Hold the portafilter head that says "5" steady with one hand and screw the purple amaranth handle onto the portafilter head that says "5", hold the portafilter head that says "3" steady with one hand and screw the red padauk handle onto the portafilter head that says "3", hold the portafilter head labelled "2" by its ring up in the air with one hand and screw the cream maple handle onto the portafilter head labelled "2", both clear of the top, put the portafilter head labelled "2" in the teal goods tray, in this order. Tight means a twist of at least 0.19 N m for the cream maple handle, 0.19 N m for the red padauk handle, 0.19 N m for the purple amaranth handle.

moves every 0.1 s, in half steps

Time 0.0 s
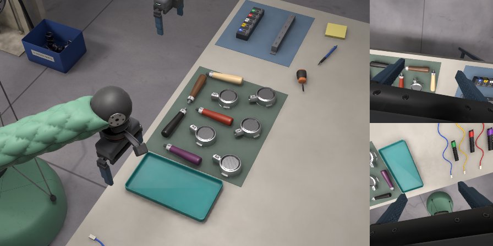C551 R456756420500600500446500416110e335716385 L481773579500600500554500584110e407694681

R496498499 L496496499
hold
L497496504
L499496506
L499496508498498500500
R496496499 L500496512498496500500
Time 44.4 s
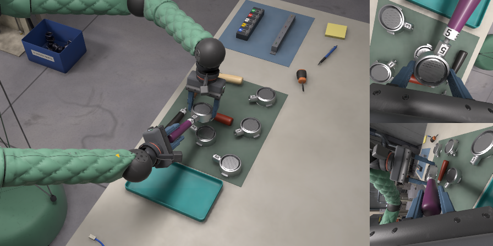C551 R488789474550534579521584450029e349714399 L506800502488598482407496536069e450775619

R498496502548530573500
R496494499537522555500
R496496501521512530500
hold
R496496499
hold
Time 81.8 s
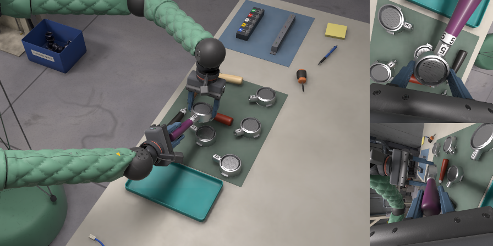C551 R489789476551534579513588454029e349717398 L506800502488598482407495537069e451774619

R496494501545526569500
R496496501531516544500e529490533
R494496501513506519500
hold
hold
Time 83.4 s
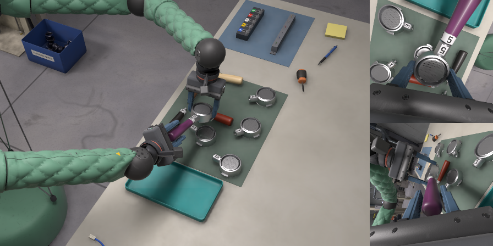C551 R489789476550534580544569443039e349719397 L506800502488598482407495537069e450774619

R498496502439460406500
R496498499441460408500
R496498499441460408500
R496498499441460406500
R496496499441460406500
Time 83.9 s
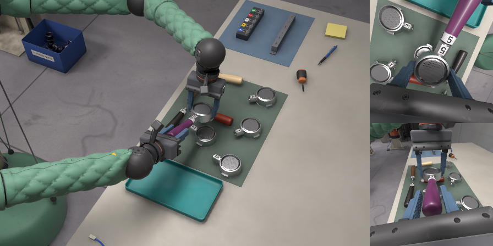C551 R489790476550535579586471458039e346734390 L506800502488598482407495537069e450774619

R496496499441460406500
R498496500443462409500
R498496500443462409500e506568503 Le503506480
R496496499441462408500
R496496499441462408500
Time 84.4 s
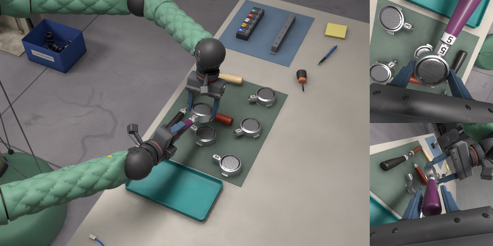C551 R489789476551534579529407522039e343750387 L506800502488598482407495537069e450774619

R496496499441460408500
R498496500441460408500
R498496500441460406500
R496496501441460406500
R496496501443462409500e510572522
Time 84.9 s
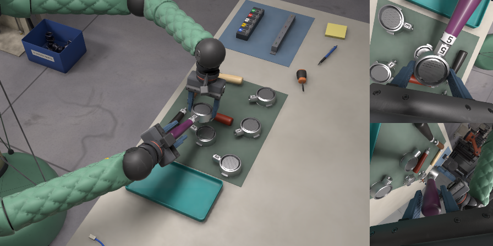C551 R489790476551534579447440560039e342768387 L506800502488598482407495537069e450774619

R498496502443462409500
R496496499441460408500
R496496499441460406500e511562528
R498496502441460406500
R498498502441462408500
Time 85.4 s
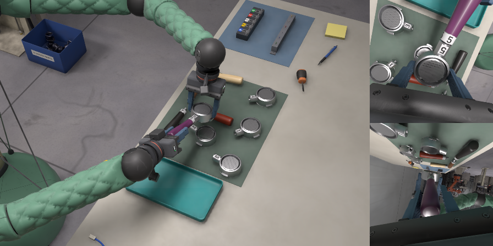C551 R489789476550533580418548532039e341783391 L506800502488598482407495537069e450774619

R496498499441460408500
R496496499443462411500e511544528
R498496502449466420500
R498496502460472436500
R496496499475482459479
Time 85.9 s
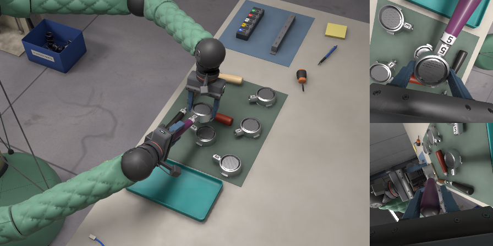C551 R489790476550534580471593479039e342793395 L506800502488598482407495537069e450774619

R496496497489494482500
hold
R496494499500500500500
hold
hold
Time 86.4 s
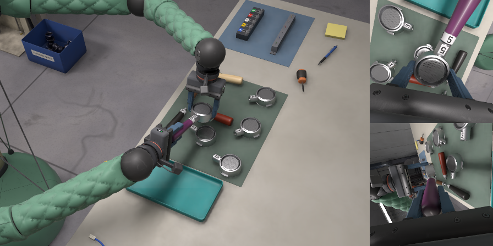C551 R489790476550534580485594470029e342794396 L506800502488598482407495537069e450774619

R498496502508506512500
R498496500522514534500
R496496499537524557500
R496496499548532575500e511474498
R496496499554536585500
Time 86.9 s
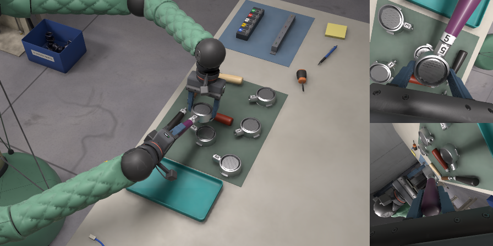C551 R489790476550533580445584500029e341789394 L506801502488598482407495537069e450774619

R496496501557538589500
R496496501559538592500e513460496
R496496501561540594500
R496496499557538591500
R496496499559538594500
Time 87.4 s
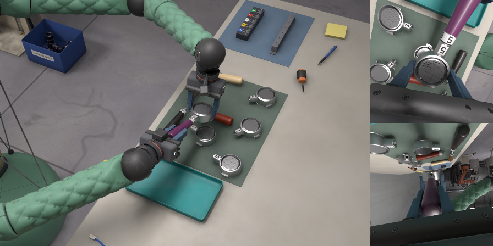C551 R489790476551532579416499555029e341777389 L506801502488598482407495537069e450774619

R496496501560538596500
R496496501557538591500e519452505
R496496501559538592500e517446505
R496496501559536592500
R496496501559538594500
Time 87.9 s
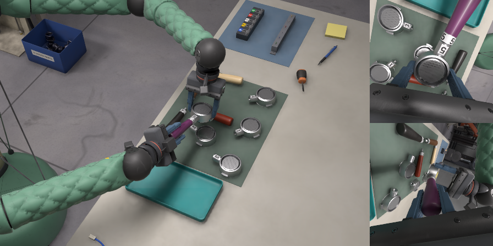C551 R489790476552533579472420552029e342761387 L506800502488598482407495537069e450774619

R496496501561538594500
R496496501559538592500
R496496501559536592500
R495494503559536592500e524448523 Le503504482
R495496503561538594500
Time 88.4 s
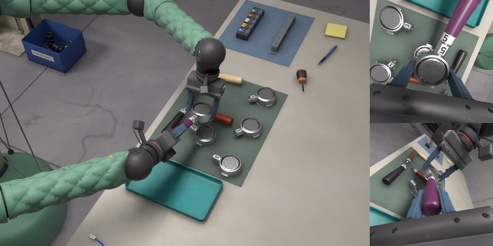C551 R489790476551534579561421494029e344744388 L506800502488598482407495537069e450774619

R495494503559538594500
R496496501559538592500
R496496501559536592500
R496496501557536591500
R496494501554534585500
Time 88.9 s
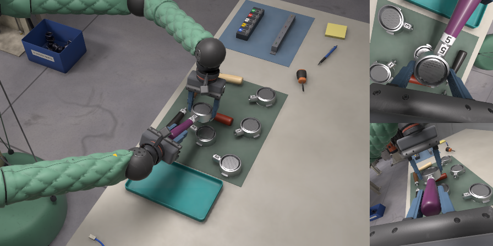C551 R489790476551534579578522441029e347728392 L506800502487597482407495537069e450774619

R496496501544528571500
R496496501533520553500
R496496501526516539500
R496496499518510527500
hold
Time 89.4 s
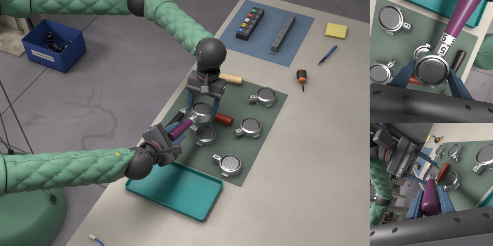C551 R489790476551534579544569442029e349720396 L506800502487597482407494537069e451774619

R496496501503500505500
hold
hold
R496496501502498500525
hold
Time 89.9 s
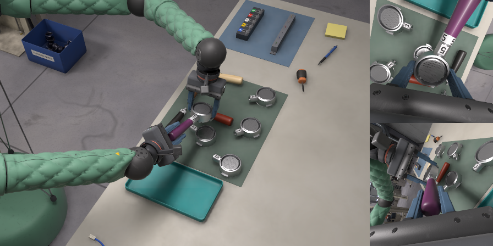C551 R489790476550534579542570443029e349720396 L506800502487597482407494537069e451774619

hold
hold
hold
hold
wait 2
R490492486
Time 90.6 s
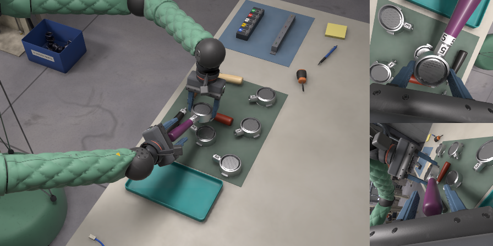C551 R489790476550534580543571444054e349720396 L506800502488598482407495537069e450774619

R479484472
R461472446
R450466426498500498500
R450464424493496491500 L499492504500504500500
R456470438484490477500e470500474 L508494514500508498500
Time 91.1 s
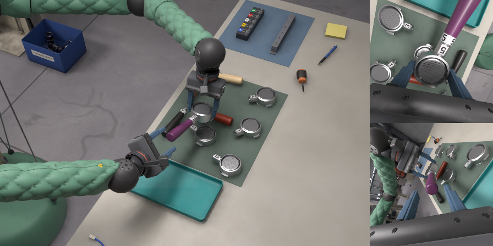C551 R480783462550534580545568442054e337715387 L506800502488598482408495538069e451774619

R474482463468478452500e483526479 L531496542501524494500
R488492488456468429500e497550483 L554496574504540489500
R496498497449464418500e503566484 L576496601506550487500
R498496500446464415500 L584498612507556485500
R496496497448464416500 L584508614509556485500
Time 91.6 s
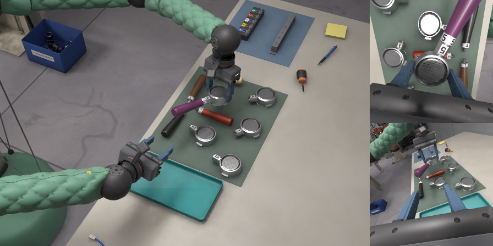C551 R477781457550534580583509445054e331724380 L520801520492599489425501566069e449770628

R494496499446464413500 L578522609513554486500
R496496497448466416500 L554538576510540490500
R498496500446464415500 L533554546507526493500
R498498500446462415500 L515566521505514497500e501524484
R496496499448464416500 L501564504e501526480
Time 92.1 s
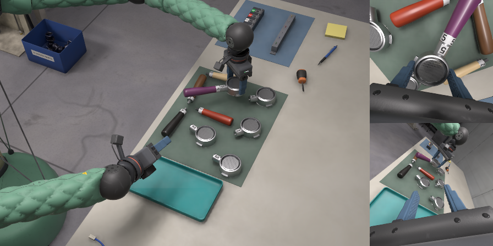C551 R477781456549534580559419498054e328740376 L536815542499600500456500590069e447771633

R496496499450464416500 L496552499e501524480
R496496499453468423500 L496534499e504518476
R496496501463476443500 L496518499
R496496501480486466500 L494506499
R498496502491494484500
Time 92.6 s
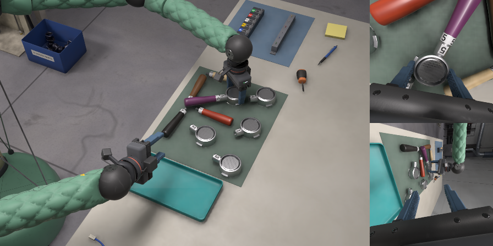C551 R476781457550534580498409540054e327753375 L536825543500600500456500590069e446774633

hold
hold
R496496499
L498498498500500500521
hold
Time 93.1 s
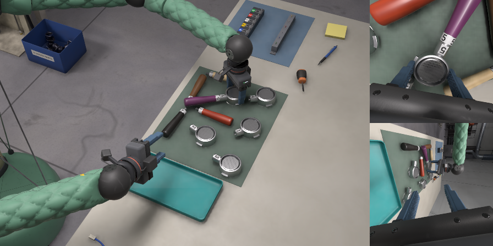C551 R476781457550534580496409541054e327753375 L536825542499600500456500590077e447774633

hold
hold
hold
L496494501
R496496499
